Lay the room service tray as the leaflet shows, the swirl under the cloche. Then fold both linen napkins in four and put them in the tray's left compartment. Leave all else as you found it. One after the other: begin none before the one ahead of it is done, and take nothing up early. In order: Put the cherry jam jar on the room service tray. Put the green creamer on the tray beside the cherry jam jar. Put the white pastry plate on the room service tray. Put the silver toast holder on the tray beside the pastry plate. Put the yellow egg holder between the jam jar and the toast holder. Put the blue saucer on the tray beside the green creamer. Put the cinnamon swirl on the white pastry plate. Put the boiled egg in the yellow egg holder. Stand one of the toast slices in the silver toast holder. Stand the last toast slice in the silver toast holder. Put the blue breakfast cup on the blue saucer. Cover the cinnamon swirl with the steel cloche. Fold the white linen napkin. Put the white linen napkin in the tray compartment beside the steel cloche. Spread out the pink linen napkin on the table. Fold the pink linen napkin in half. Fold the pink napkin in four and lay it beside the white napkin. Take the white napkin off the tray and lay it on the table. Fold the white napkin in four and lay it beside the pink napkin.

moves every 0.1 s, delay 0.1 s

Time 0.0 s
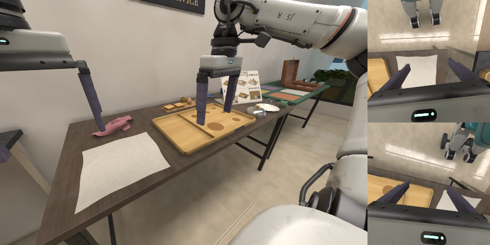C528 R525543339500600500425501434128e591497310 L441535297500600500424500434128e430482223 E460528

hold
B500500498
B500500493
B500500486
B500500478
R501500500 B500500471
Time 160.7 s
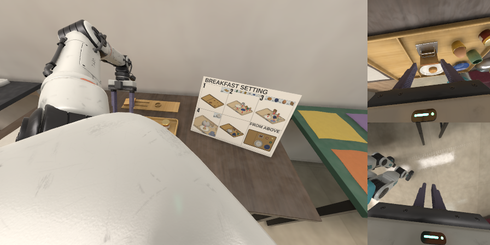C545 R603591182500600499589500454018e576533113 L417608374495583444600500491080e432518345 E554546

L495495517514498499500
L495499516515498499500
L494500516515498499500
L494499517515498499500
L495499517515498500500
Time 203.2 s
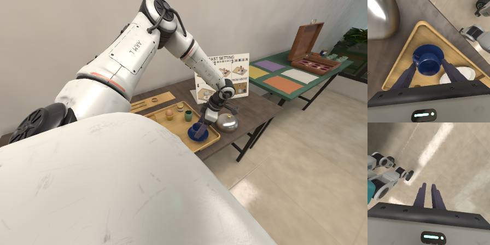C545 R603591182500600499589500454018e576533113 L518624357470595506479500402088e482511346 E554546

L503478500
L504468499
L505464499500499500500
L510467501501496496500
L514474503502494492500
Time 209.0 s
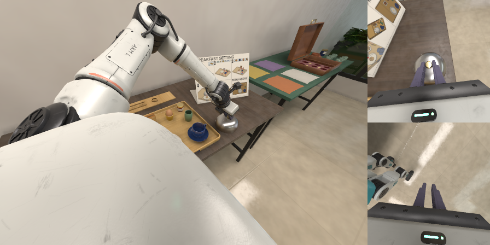C546 R603591182500600499589500454018e576533113 L565616378546582534560500420023e476512347 E554546

L500470500
L500465500
L499462500
L496461498501502500500
L490464495501504500500
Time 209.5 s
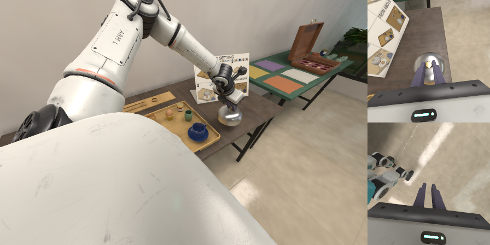C545 R603591182500600499589500454018e576533113 L564598378546582534560500420023e469502345 E554546

L480477491500508500500
L471489487500512500500
L467497485500514500500
L467499484500514500500
L467500483499514500500
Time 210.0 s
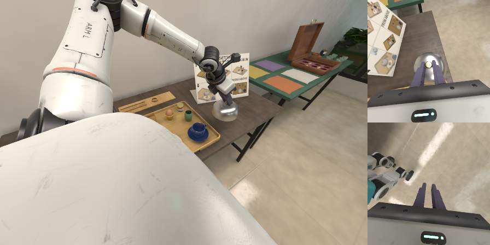C545 R603591182500600499589500454018e576533113 L551589372552582525543501410023e445504344 E554546

L467499483499514500500
L467500484500514500500
L467500485500513501500
L473500486500511501500
L481500487500510500500e481586490
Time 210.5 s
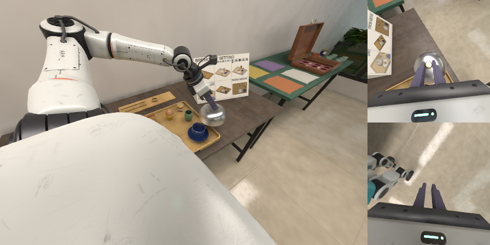C545 R603591182500600500589500454018e576533113 L533589363557582511519500402023e420533340 E554546

L483501490499508500500e491568487
L477503491500508501500
L473501488500511501500
L469501487500513501500
L469502486500513501500
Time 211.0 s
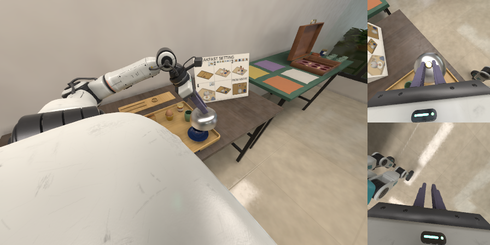C545 R603591182500600499589500454018e576533113 L521589356558581500499500400023e415562331 E554546

L470503486500513501500
L470503486500514501500
L470503486499514501500
L470502486499514501500
L470502486500514501500
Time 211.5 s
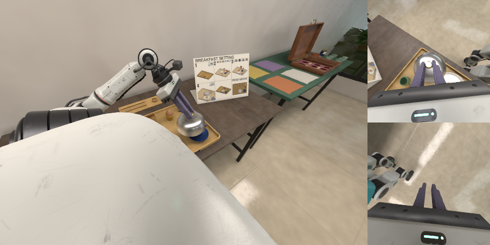C545 R603591182500600499589500454018e576533113 L505590347556581484473500404023e412572322 E554546

L470502486500513501500
L470502486500513501500e487497488
L470503486499514501500e481487489
L470503486499514501500e481483490
L471503487500514501500e483485489
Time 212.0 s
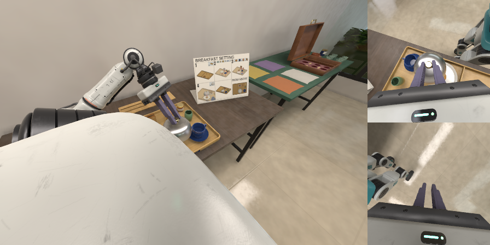C545 R603591182500600499589500454018e576533113 L489591339550581470448500414023e405570315 E554546

L474508488500512501500e488493488
L480518491500509500500e492502486
L488524495500506500500
L494525498
L498522499
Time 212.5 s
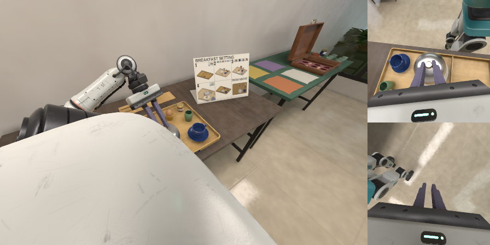C545 R603591182500600499589500454018e576533113 L479599334544581462434501425023e401570308 E554546

L500518500
L500512500
L500506500
hold
hold
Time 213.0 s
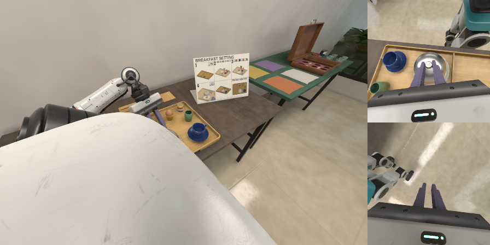C545 R603591182500600499589500454018e576533113 L479607334544582462434500425023e400572306 E554546

L500504500
L500509500
L499511499
L499510499
L500509500
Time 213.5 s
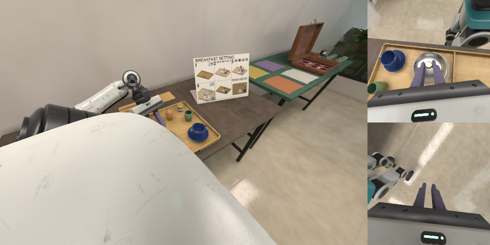C545 R603591182500600499589500454018e576533113 L478611334544582462434500425023e400573305 E554546

L500507500
hold
hold
hold
L500500500
L500501500
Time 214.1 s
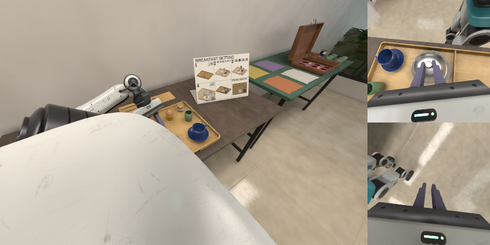C545 R603591182500600499589500454018e576533113 L478613334544582462434500425023e400573304 E554546

L500502500
L500502500
L500502500
L500502500
L500502500
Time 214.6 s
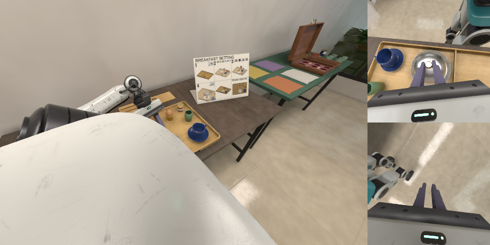C545 R603591182500600499589500454018e576533113 L478614334544582462434500425023e400573304 E554546

L500502501
L500502501
L500502500
L500502500
L500500500
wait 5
L500500500500500500529
hold
hold
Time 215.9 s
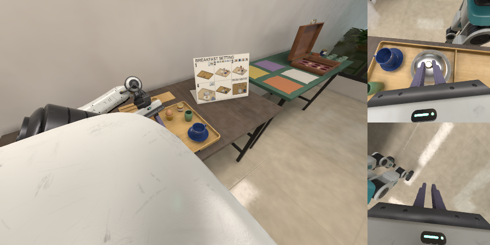C545 R603591182500600499589500454018e576533113 L478615334544582462434500425023e400573304 E554546

hold
hold
hold
hold
hold
L498490501500500500514
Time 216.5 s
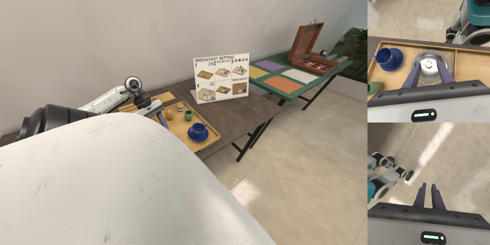C545 R603591182500600499589500454018e576533113 L478615334544582462434500425052e400573304 E554546

L496478503
L497470504501498502500
L498468505502496504500
L502474504503493507500
L505482502503491509500
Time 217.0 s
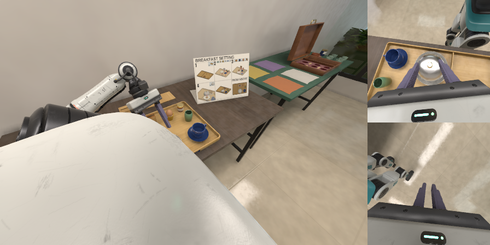C545 R603591182500600499589500454018e576533113 L478601336541585468439499420066e400570308 E554546

L507487501504490510500
L507488502505489511500
L506488502505489511500
L506488502504489510500
L506487501504489510500
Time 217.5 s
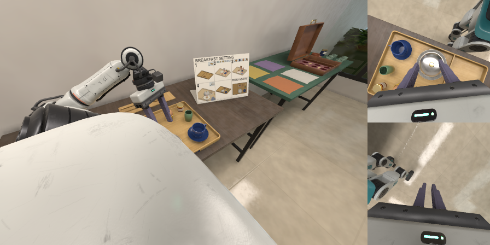C545 R603591182500600499589500454018e576533113 L481594337527595482458495410066e402562318 E554546

L506487501505489510500
L506488501505489510500
L506488502504490510500
L505488501504491509500
L505489501503491508500
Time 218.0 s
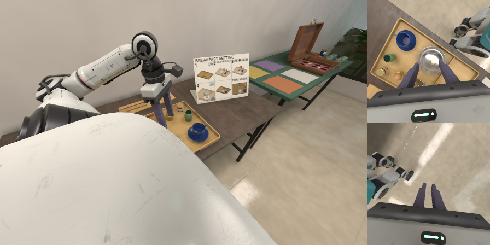C545 R603591182500600499589500454018e576533113 L484587338511599495477497403066e408549330 E554546

L504491501503492507500
L503493500503494506500
L502494500502495504500
L502495500501496503500
L501497500501498502500
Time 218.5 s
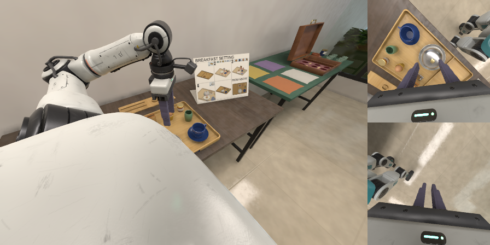C545 R603591182500600499589500454018e576533113 L486583338501600500489500401066e414540337 E554546

hold
L500500500
hold
B499500500
B493500500
B481500500
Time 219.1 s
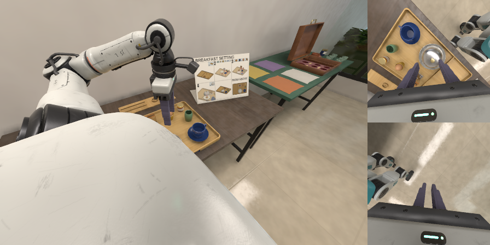C546 R602591182500600499589500454018e576532113 L486583338500600500489500401066e414539337 E554546

B467500500
B455500500
B446500501
B441500501
B439500501
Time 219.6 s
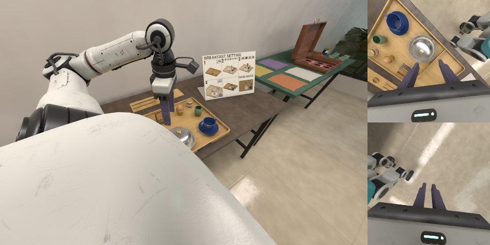C545 R603591182500600499589500454018e576533113 L486583338500600500489500401066e415539337 E554546

B441500500
B446500500
B454500500
B464500500
B477500500
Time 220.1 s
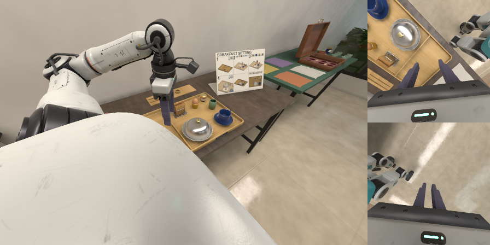C545 R603591182500600500589500454018e576533114 L486583338500600500489500401066e415539337 E554546

B491500501
B499500504
B501500509
B501500516
B500500524
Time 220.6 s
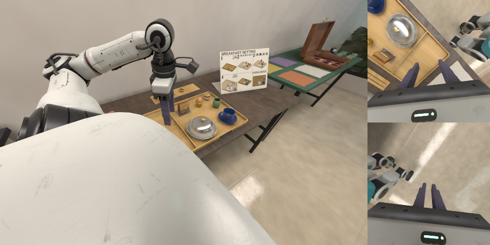C545 R603591182500600500589500454018e576533113 L486583338500600500489500401066e415539337 E554546

R500500501 B499500532
B499500538
L499500500 B500500544
B500500550
B500500556
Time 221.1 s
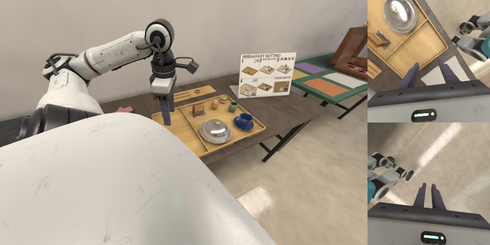C545 R603591182500600499589500454018e576533113 L486583338500600500489500401066e414539337 E554546

L499500500 B500500561
R500500501 B500500566
B500500570
B500500573
B500500577
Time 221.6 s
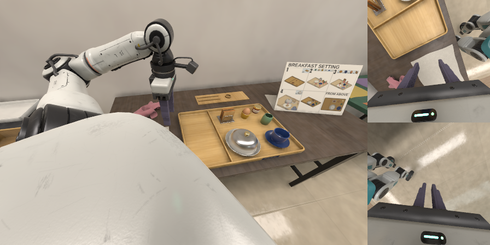C545 R603591183500600499589500454018e577533114 L485583338500600500489500401066e414540337 E554546

B500500580
B500500581
B500500582
B500500583
B500500583
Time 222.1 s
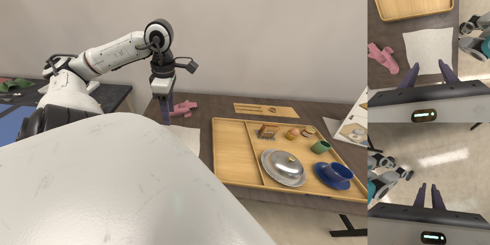C545 R603591183500600499589500454018e573533111 L485583338500600500489500401066e418540339 E554546

B500500582
B500500581
B500500579
B500500576
B500500572
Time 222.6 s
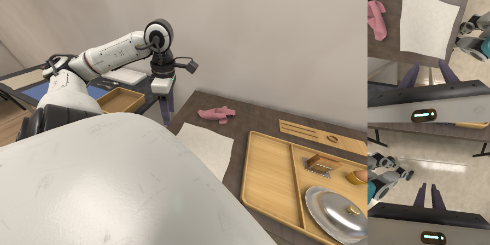C545 R603591183500600499589500454018e577533114 L485583338500600500489500401066e414540336 E554546

B500500569
B500500565
B500500560
B500500554
B500500549
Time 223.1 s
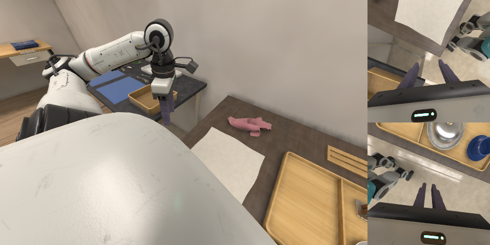C545 R603591183500600499589500454018e577533114 L486583338500600500489500401066e414540336 E554546

R500500499 B500500543
B500500536
L501500500 B500500529
B500500523
B500500516
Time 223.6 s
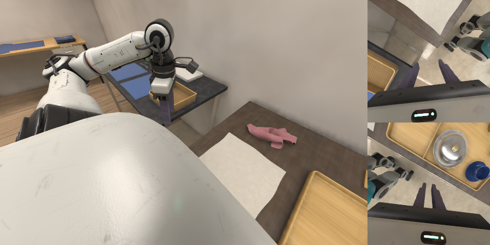C545 R603591183500600499589500454018e576533114 L486583338500600500489500401066e414539337 E554546

R500500499 B500500508
B504500502
B517500499
B532500499
B540500500
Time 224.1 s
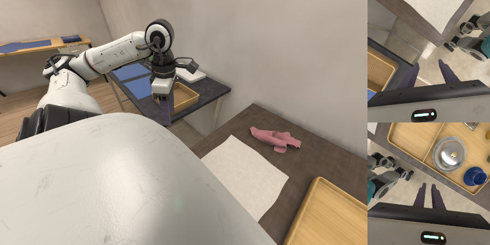C545 R603591182500600500589500454018e574533112 L486583338500600500489500401066e413539335 E554546

B537500500
B525500500
hold
hold
L499499499
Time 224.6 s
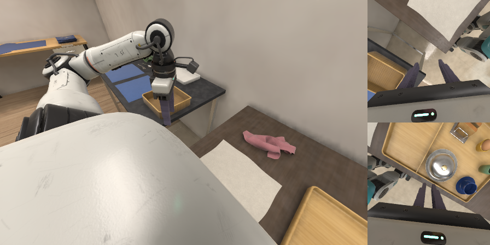C545 R603591182500600499589500454018e576533113 L486583338500600500489500401066e415539337 E554546

hold
hold
hold
hold
E495500
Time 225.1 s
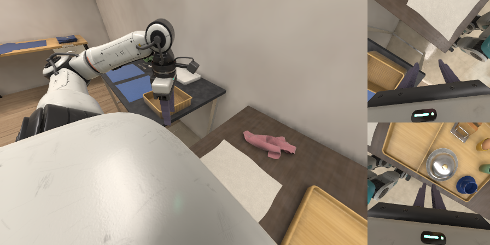C545 R603591182500600499589500454018e576533113 L486583338500600500489500401066e415539337 E554546

E476502
E445506
E411510
E383513
E368514
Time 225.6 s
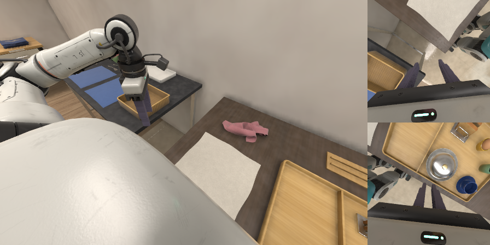C547 R612591218500600499599500485018e609532144 L452582328500600500522500402066e385538304 E536548

E367514
E381512
E409509
E445506
hold
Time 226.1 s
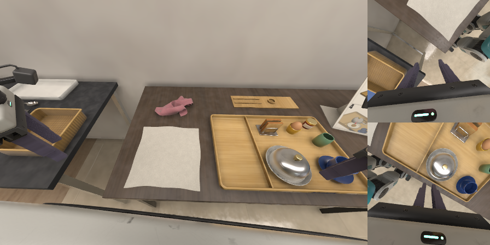C551 R600589283500600499590500543018e639531220 L405581285500600500572500431066e363537228 E502551

hold
hold
hold
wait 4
L500501500500498499500
L499502501500497498500
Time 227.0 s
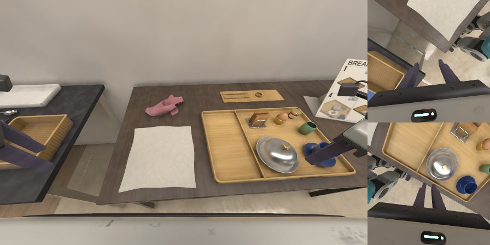C551 R598589286500600499589500546018e639531224 L404581282500600500575500434066e363537223 E500552

L499504502500495498500
L499505502500494497500
L499506503500492496500e501510496
L499507504500491495500e502514498
L499508505499490494500e502515499
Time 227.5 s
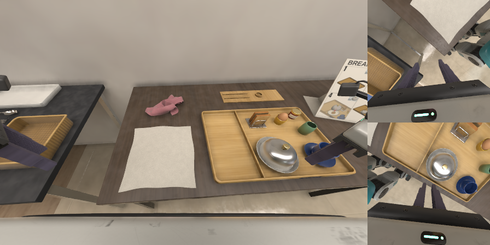C551 R598589286500600500589500546018e639530224 L403583283506600500582495443066e364542221 E500552

L501510506499489493500e502515498
L503512507499488492500e503517498
L504514508499488492500e504519499
L507515510498488491500e504522500
L510516512498487490500e506524504
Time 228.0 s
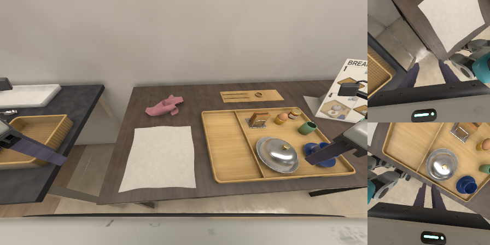C551 R598589286500600500589500546018e639531224 L404590287521598501591481462066e365551221 E500552

L513517514497488490500e507525507
L517518515496489490500e508525511
L521518517496489490500e509525513
L525518519496490490500e511526517
L530517520495492490500e513525521
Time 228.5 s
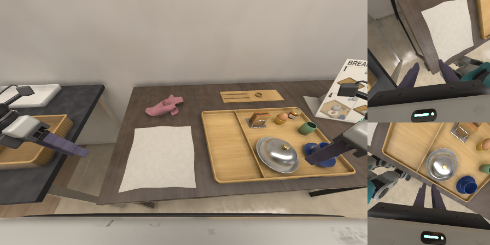C551 R598589286500600500589500546018e639531224 L415600296541591500590459487066e370565228 E500552

L534516522494493491500e514523525
L538515523494495492500
L541513522494496493500
L543510522495497495500e516512532
L544509521495499497500e516506535
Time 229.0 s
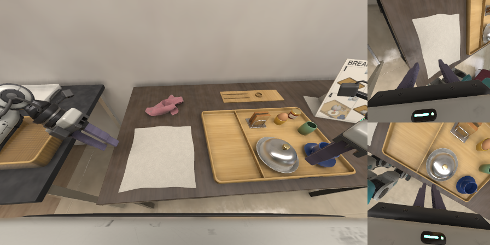C551 R598589286500600499589500546018e639531224 L434608307553585494585447500066e378575245 E500552

L544507520495500499500e518503537
L543505519495500501500e519499538
L541504518496501503500e519494538
L539503517497501505500e519490537
L535503515499501507500e519487535
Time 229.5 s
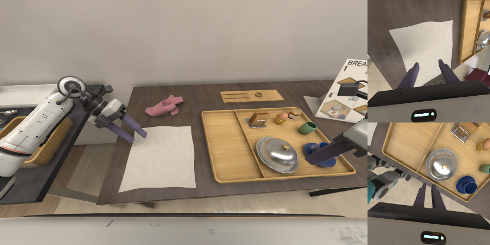C551 R598589286501600500589500546018e639531225 L457611318551584485586449504066e389573267 E500552

L530503515500501509500e519484533
L525502515500501510500e519481531
L520501515501500510500e519478529
L516501515503500511500e517477525
L512500515504500512500e517476523
